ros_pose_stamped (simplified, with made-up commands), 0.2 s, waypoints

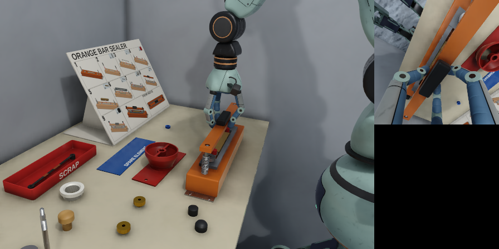R 327 -2 124, -4 -1 -100, 98 17 -4, 37, tips 0 -25 149, 23 15 148, -23 14 147. Base. Camera 51 748 437, 42 -82 -38, -88 -48 7
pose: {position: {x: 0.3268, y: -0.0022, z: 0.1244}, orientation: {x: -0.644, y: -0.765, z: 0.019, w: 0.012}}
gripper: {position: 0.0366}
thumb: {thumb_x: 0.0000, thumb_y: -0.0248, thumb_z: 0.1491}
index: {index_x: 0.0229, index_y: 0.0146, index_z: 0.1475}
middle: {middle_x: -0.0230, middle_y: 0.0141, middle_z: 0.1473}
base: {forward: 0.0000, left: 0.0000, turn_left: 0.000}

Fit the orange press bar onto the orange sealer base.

pose: {position: {x: 0.3267, y: -0.0022, z: 0.1204}, orientation: {x: -0.644, y: -0.765, z: 0.019, w: 0.012}}
gripper: {position: 0.0216}
thumb: {thumb_x: 0.0000, thumb_y: -0.0133, thumb_z: 0.1452}
index: {index_x: 0.0201, index_y: 0.0085, index_z: 0.1458}
middle: {middle_x: -0.0197, middle_y: 0.0065, middle_z: 0.1453}
